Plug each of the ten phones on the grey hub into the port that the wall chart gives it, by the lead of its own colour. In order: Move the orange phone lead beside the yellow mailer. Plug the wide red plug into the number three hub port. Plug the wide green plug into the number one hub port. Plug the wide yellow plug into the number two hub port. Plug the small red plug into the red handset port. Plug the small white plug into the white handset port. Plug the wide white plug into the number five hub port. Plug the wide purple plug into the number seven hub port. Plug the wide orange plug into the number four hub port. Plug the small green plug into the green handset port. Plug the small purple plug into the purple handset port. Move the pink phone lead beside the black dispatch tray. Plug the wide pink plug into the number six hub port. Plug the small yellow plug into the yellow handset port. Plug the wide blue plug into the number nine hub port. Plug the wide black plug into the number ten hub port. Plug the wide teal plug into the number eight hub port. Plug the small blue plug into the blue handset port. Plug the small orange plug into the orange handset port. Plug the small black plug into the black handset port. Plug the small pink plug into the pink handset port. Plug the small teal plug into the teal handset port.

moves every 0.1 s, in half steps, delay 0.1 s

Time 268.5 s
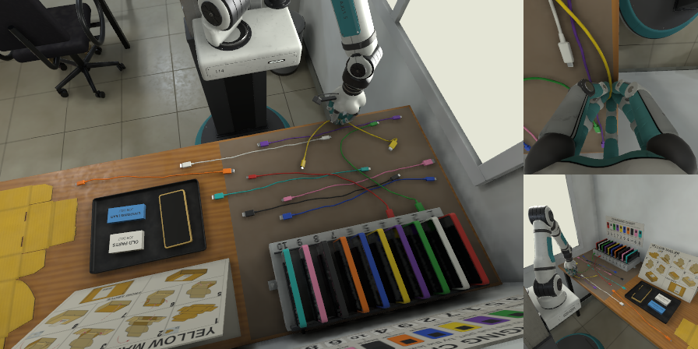C567 R561690382500600500570500572032t500473649i521494648m511516649r486520647l482494649e507547413

Ri525491499m517523498r485520500l472491497
Rt500492498i513496499m509512498r493509500
Rt500498500r498502500l495499499
hold
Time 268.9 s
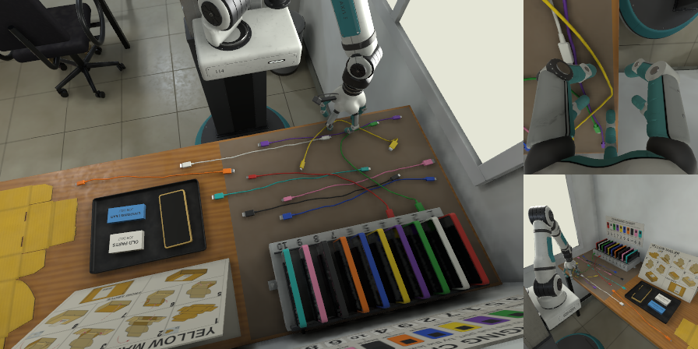C567 R561690382500600500570500572079t500452646i545485647m527538647r472539647l455485647e507547413

hold
hold
hold
hold
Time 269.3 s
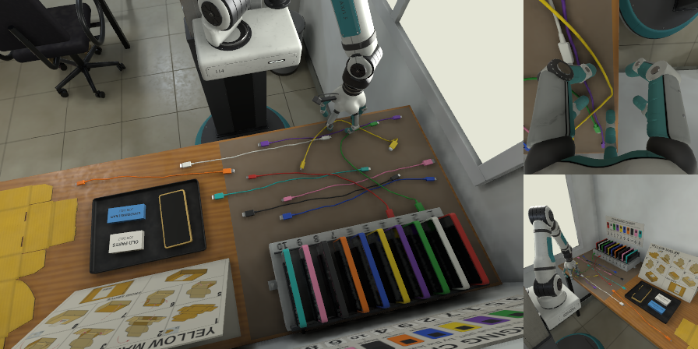C567 R561690382500600500570500572080t500452647i545485647m528539647r472538647l455486647e507547413

hold
R498496500
R498486500
R498474500
